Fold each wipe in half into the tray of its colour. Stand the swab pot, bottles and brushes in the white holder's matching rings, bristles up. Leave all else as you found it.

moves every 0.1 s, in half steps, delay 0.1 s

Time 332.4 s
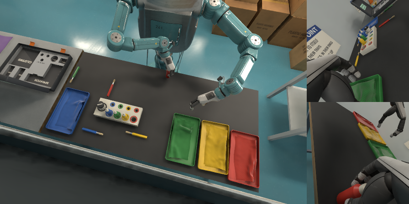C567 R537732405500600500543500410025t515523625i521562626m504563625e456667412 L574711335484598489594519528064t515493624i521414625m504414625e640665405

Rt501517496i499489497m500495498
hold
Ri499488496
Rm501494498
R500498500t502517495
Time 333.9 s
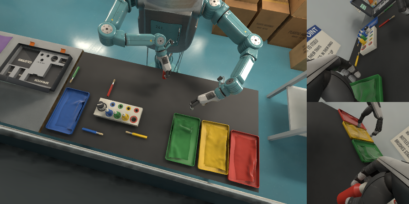C567 R528717392500600500534500406022t515525624i522562626m504563625e448656413 L574711335484598489594519528064t515493624i521414625m504414625e640665405

R452496426500516500500
R451498429500516500500
R450498427498516501500
R451498429498518501500
R452498428500518500500e491492503
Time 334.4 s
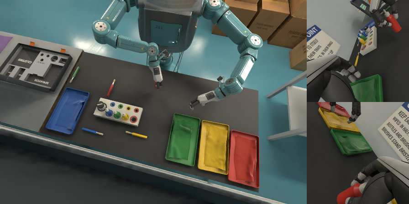C567 R514716370500600500518500402022t515525624i522562626m504563625e440656416 L574711335484598489594519528064t515493624i521414625m504414625e640665405

R452498428500516500500e496492501
R452496426498516501500e498496501
R451498429498516501500e502500499
R451498429500516500500e506500498
R452498428500516500500e511502496
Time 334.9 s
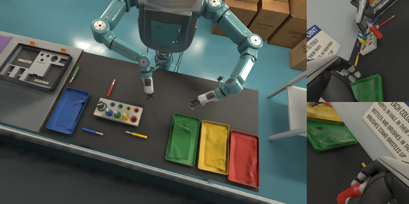C567 R501716351500600501503501400022t515525624i522562626m504563625e440654416 L574711335484598489594519528064t515493624i521414625m504414625e640665405

R452498426498516501500e516504492
R452498428498516501500e520504491
R450498427498516501500e526504489
R451500431498514501500e530506489
R454506438498510501500
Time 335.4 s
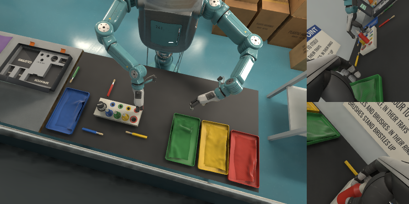C567 R489716333500600501490501401022t515525624i522562626m504563625e445655414 L574711335484598489594519528064t515493624i521414625m504414625e641665405

R459510447498506501500
R467516457500504500500
R473518467
R479516478
R486512484
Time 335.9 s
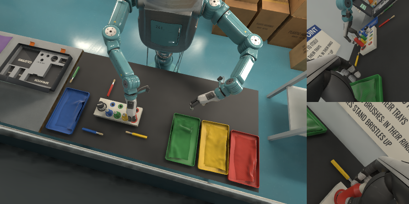C567 R480719322500600501485501401022t515525624i522562626m504563625e453659412 L574711335484598489594519528064t515493624i521414625m504414625e640665405

R493506492498500501500
hold
hold
R500500500
hold
R502504499
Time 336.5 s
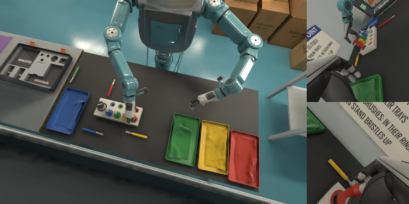C567 R479720320500600500485500401022t515525624i522562626m504563625e455661411 L574711335484598489594519528064t515493624i521414625m504414625e640665405

R502508499498500501500
R502512499
R499518498
R500520500
R500522500
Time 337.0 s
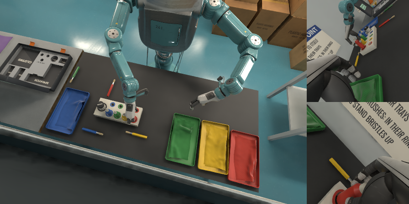C567 R479724320500600499485499401022t515525624i522562626m504563625e456662411 L574711335484598489594519528064t515493624i521414625m504414625e640665405

R500522500
R500522500
R500520500
R500518500t503518496m500495499
R500514500
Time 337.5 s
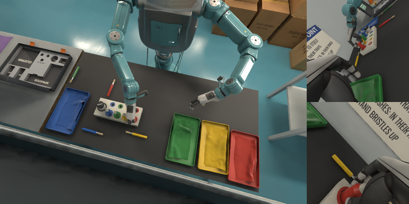C567 R479729320500600499485499401022t515525624i522562626m504563625e457665411 L574711335484598489594519528064t515493624i521414625m504414625e640665405

R500510500
R500506500
hold
hold
Rt501509498i499494498m500497499
R500502500t499500500i500499500m500499500
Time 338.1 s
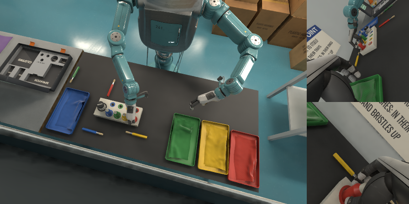C567 R479731320500600499485499401022t516525625i522562626m504563626e458667412 L574711335484598489594519528064t515493624i521414625m504414625e640665405

Rt500499500i500501500m500501500
Rt500499500i500501500m500502500
Rt500498500i500502500m500503500
Rt500498500i500503500m500503500
Rt500493499i500512499m500510499
Rt499491499i500513499m500512499
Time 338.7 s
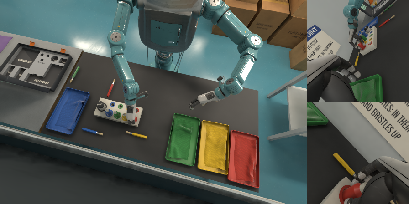C567 R479731320500600499485499401030t516521625i522566626m504566626e458667412 L574711335484598489594519528064t515493624i521414625m504414625e640665405

Rt499495500
Rt499499500i499504500
hold
hold
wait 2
R500492500
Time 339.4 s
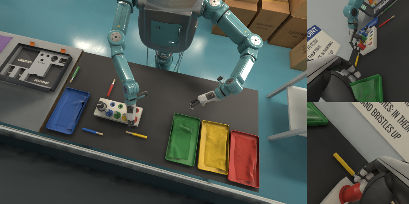C567 R479731320500600499485499401047t515516624i521578625m504578625e458667412 L574711335484598489594519528064t515493624i521414625m504414625e640665405

R500480500
R500462500
R498446501e484464497
R493436511500496500500
R484428527500488500500
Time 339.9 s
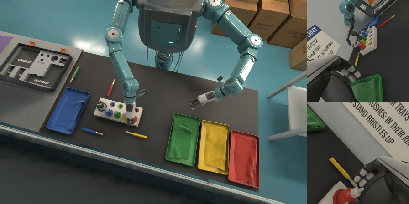C567 R479722320499600499486499401047t515516624i521578625m504578625e456663411 L574711334484598489594519528064t515493624i521414625m504414625e640665405

R472438546500480500500
R463454562502472499500
R457472573502468499500
R453480577502466499500
R447486577502466499500t500506500i500495500m500495500e414488563
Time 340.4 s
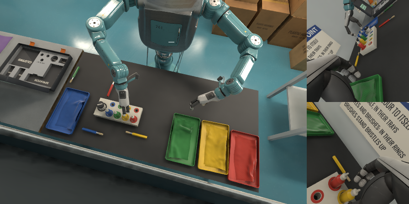C567 R470710335499600499508499400047t515516624i521578625m504578625e433654420 L574711335484598489594519528064t515493624i521414625m504414625e640665405

R440496575502466499500e421492569
R433506573502466499500i500495500m500495500
R431512572504468499500i500498500m500499500
R430512570502468499500t500507499i500495499m500498499
R430512570502466499500t500500501i500499500m500499500
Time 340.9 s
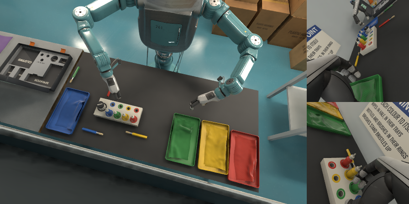C567 R452710356499600499539499408034t515523624i521571625m504572625e410654442 L574711335484598489594519528064t515493624i521414625m504414625e640665405

R428514571502466499500t500505499i500496499m500497499
R427514569502468499500t500498501i500501501m500500501
R434514565502470499500t500498500
R443510555502474499500
R454508542502480499500i500501500
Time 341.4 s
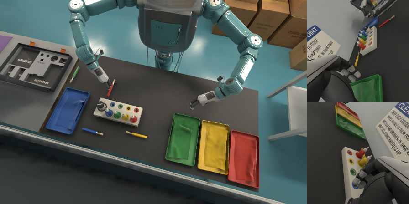C567 R436713371500600499562500421033t515523624i521571626m504572625e403657457 L574711335484598489594519528064t515493624i521414625m504414625e640665405

R467506533502484499500
R480504520500490500500
hold
hold
R500500500
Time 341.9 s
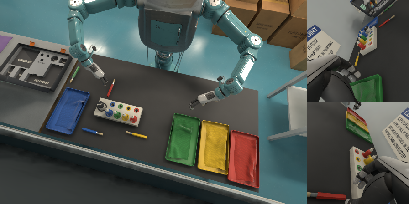C567 R430714377500600500569500428034t515522624i521571626m504572626e401658463 L574711335484598489594519528064t515493624i521414625m504414625e640665405

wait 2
B501500500
R503500503 B502499500
R506500504 B503498499
R508500505 B504498499
R509500507 B505497499
R514500508 B506497499
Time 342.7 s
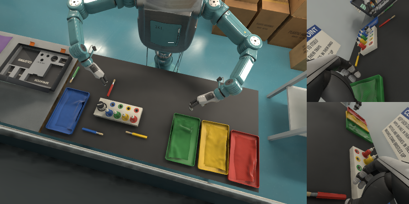C567 R430714377500600500569500427034t515522624i521571626m504572626e399657463 L573711333484598489594519528064t515493624i521414625m504414625e639665404

R514502510500498500500 B507496498
R516500513 B508495498
R518500515 B509494498
R518500515e498490505 B510494498
R521500516502498499500 B511494498
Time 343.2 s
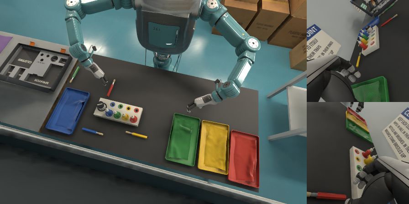C567 R430714378500600500569500427034t515522624i521571626m504572626e394656462 L568711329484598489594519527064t515493624i521414625m504414625e635665399

R523500517 B512494497
R524502519 B512493497
R524500519 B513492497
R526500518500498500500 B513492497
R528500518 B514492497
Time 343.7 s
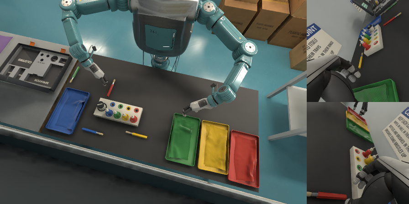C567 R429714378500600500569500427034t515522624i521571626m504572626e388656460 L561711323484598489595519526064t515493624i521414625m504414625e628665392

R528500519 B514492497
R527500522 B514492497
R527500522500498500500 B514492497
R529500521 B514492497
R529500521 B514492497
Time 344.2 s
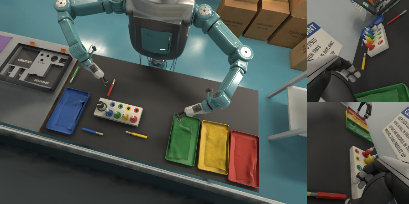C567 R429714377500600500569500427034t515522624i521571626m504572626e383656458 L554711317484598489595519525064t515493624i521414625m504414625e623665385

R529500521 B514492497
R527500520500498500500 B514492497
R527500520 B513492497
R526500518 B513492497
R524500519500498500500 B513493497
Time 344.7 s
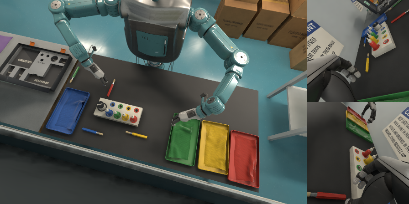C567 R430714377500600500569500427034t515522624i521571626m504572626e376656455 L546711310483598490595519524064t515493624i521414625m504414625e615665378

R521500518 B512493498
R523500515 B511494498
R521500516 B510494498
R520500514 B509494498
R517500513 B508495498
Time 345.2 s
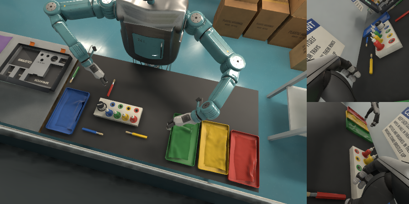C567 R430714377500600500569500427034t515522624i521571626m504572626e371656451 L539711304483598490595519523064t515493624i521414625m504414625e610665371

R515500512499498498500 B508496498
R514500510 B507496498
R511500507 B505497499
R507500508 B504498499
R507500506 B503498499
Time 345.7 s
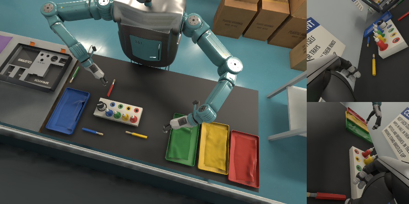C567 R430714377500600500569499427034t515522624i521571626m504572626e368656449 L535711300483598490596519523064t515493624i521414625m504414625e606665367

R505500502 B502498500
hold
hold
hold
L493502498500496500500t500494500i500505500m500504500
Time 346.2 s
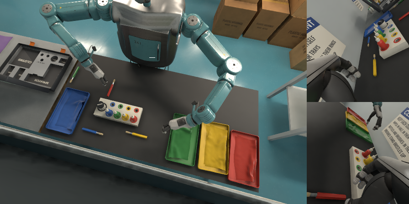C567 R430714377500600500569499427034t515522624i521571626m504572626e367656449 L534711300483598490596519523064t515493624i521414625m504414625e605665366

L484502497502490499500t500488500i500510500m500510500
L476504498504484499500t500487500i500512500m500512500
L469504496504480499500t500489500i500512500m500512500
L462508495503474497500t500498500i500502500m501500500
L453508494505470496500t500493499i500505499m500501499
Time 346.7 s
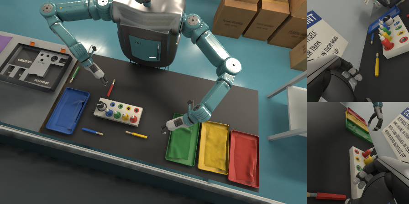C567 R430714377500600500569499427034t515522624i521571626m504572626e367656449 L530712299485598491593517533039t515480624i521426625m504426625e603665365

L451508494505468496500t500499500i500502500m500503500
L450508493506468498500t500498500i500503500
L451508494506466498500t500502501i500499501m500501501
L449508495506466498500t500494499i500504499m500500499
L449508495505466496500t500499500i500501500m500501500e458494477
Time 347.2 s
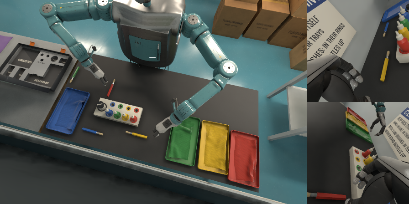C567 R430714377500600500569499427034t515522624i521571626m504572626e367656449 L517714297491599492580512559033t515477624i521430625m504429625e597663360

L450508493505466496500t500495499i500504499m500503499e453496477
L450508493504466499500t500502501i500499501m500501501e449500478
L450510493504468499500
L451508494505468496500
L451512494505466496500t500501500i500499500
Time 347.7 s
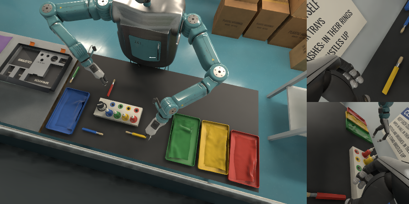C567 R430714377500600500569499427034t515522624i521571626m504572626e367656449 L504717296495600495559507580030t515475624i521431626m504430625e584663355

L448522498506468498500
L444536504504472499500
L443546508503476497500
L447554513503480497500
L455554512502484499500
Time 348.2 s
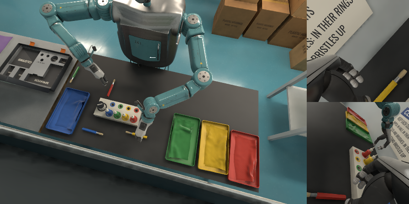C567 R430714377500600500569500427034t515522624i521571626m504572626e367656449 L491724296499600499536502593031t515476624i521430626m504430626e566667351

L463552509502488499500
L474548505e462518506
L482544504500496500500
L492538503
L495534504
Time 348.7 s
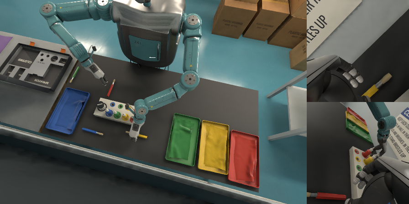C567 R430714377500600500569499427034t515522624i521571626m504572626e367656449 L482737298500600500526500596031t515476624i521430626m504430626e554673353

L498526501
L498518501
L500510500
hold
hold
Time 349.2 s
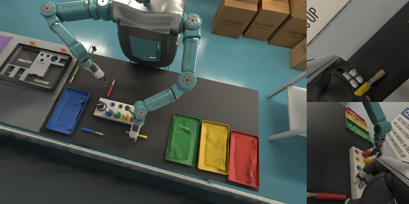C567 R430714377500600500569499427034t515522624i521571626m504572626e367656449 L481743298500600500526500597031t515476624i521430626m504430626e552677354

Lt500497500i500504500m500503500
Lt500495500i500506500m500506500
Lt500495500
Lt500495500i500507500m500506500
Lt500496500i500508499m500506500
Lt500496500i500508499m500506500
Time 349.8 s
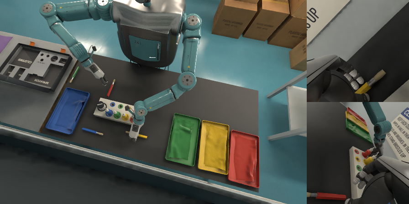C567 R430714377500600500569499427034t515522624i521571626m504572626e367656449 L481743298499600500526500597021t515471624i521434626m504436626e552677354

Lt500496500i500509499m500506500
Lt500501500m500501500
Lt500497499i499502499m500502499
L501504502t501489497i499505498m500504498
Lt502482494i499509496m500506497
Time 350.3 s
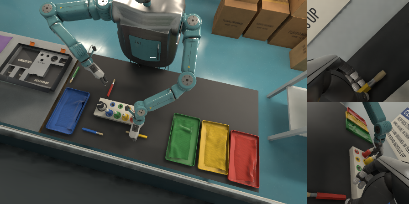C567 R430714377500600500569499427034t515522624i521571626m504572626e367656449 L481743298499600500526500597013t515469625i521442626m504441626e552677354

Lt502481494i499511496m501507497
Li499512496
Lm501507497
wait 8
L501500502
L500494500
L500488500
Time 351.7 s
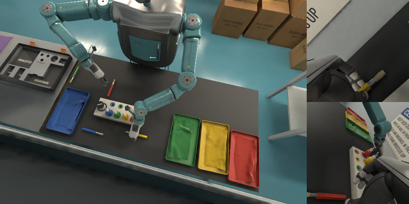C567 R430714377500600500569499427034t515522624i521571626m504572626e367656449 L481743298500600500526500597010t515466624i520442625m505442625e552676354

L502482499t501486495i500509496m500505498
L503482501t500496499i500503499m499502500
L500478500t500502501i501499500m499499501
L498472501m500499501
L500472500t500505502i500498501m500500501
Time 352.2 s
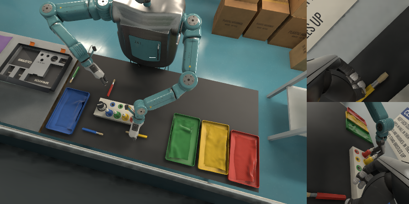C567 R430714377500600500569499427034t515522624i521571626m504572626e367656449 L481738298500600500526500597000t516459622i521447624m504446624e553675353

L502478499t499501502i500500502m500503501
L501484497
Lt500497500i500504500m500503500
Lt500496500m500501500
Lt501493498i500506498m500503499
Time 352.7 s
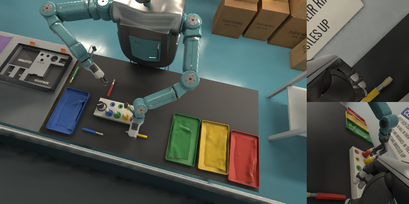C567 R430714377500600500569499427034t515522624i521571626m504572626e367656449 L481733298500600500526500597000t515460624i521446626m504449625e554672352

Lt501487495i499510496m500505498
Lt502486495i499510496
Lt501490496i499507497m500502499
L500502500t501502499i500497499m500492500
L498504501t500515501i501485501m500483502
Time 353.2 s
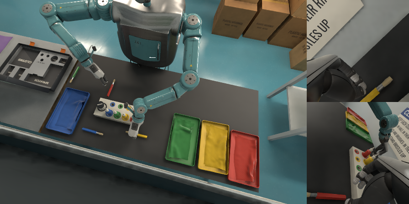C567 R430714377500600500569499427034t515522624i521571626m504572626e367656449 L481733298500600500526500597000t515457623i521448625m504451625e554672352

L498508501t500520501i501484501m500481502
L498508501500498500500i500485500m501486500
L500510500t500508500i499493499
L500510500i499497500m500498499
L500512500
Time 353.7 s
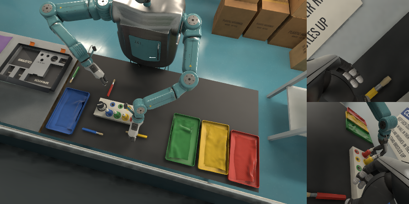C567 R430714377500600500569499427034t515522624i521571626m504572626e367656449 L481735298500600500525500597030t515476624i521431625m504430625e553673353

L498512501
L499512503
L500514500
L500518500
L500520500
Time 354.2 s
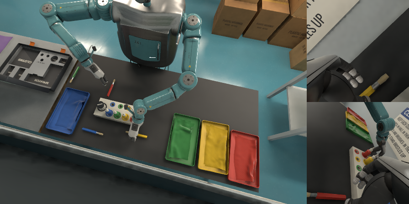C567 R430714377500600500569499427034t515522624i521571626m504572626e367656449 L481739298500600500525500597031t515476624i521430626m504430625e552675353

L500520500
L500516500
L500514500
L500512500
L500508500
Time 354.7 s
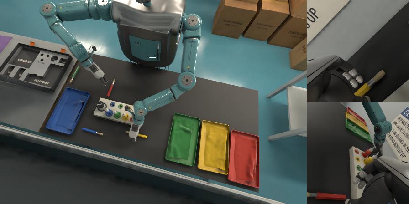C567 R430714377500600500569499427034t515522624i521571626m504572626e367656449 L481743298500600500525500597031t515476624i521431625m504430625e551677354

L501508502
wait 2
L501498502i501499500
L501486502
L501468497
L502456495
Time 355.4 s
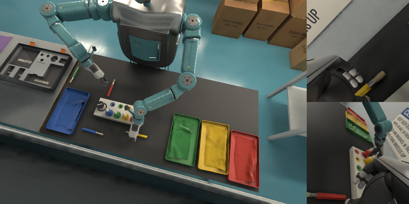C567 R430714377500600500569499427034t515522624i521571626m504572626e367656449 L481741298500600500525500597031t515476624i522430625m504430625e551677354

L503452490
L505456485e503470490
L505464485
L504474488
L502486493
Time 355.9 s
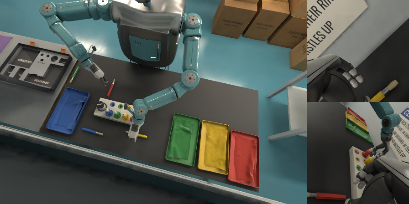C567 R430714377500600500569499427034t515522624i521571626m504572626e367656449 L482730295500600500525500597031t515476624i522430625m504430625e553670352

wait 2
Li499500500
Lt500504501i499495501m500504498
Lt500515502i498483502m501516487
Lt500527501i496474501m502526468
Lt501530498i495473498m502519462
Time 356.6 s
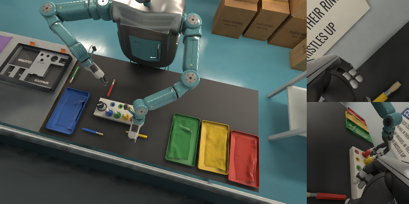C567 R430714377500600500569499427034t515522624i521571626m504572626e367656449 L482729295500600500525500597036t515481625i521423627m504437621e553670352

Lt501522497i496481496m501509469
Li498491497m501501481
Lm500501490
Lm500500495
Lt500498501i500502501
